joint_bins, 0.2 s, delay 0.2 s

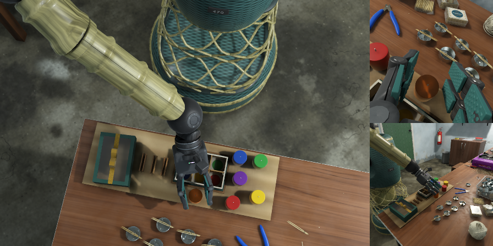R joints 137 19 40 126 41 41 117, 725 19 73, 74 26 -63, 32 -95 0, 49. Torso joints 399. Camera 823 3 1236, -24 -4 -97, -16 99 0

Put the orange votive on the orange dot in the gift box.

128 128 128 128 128 128 128 111 128
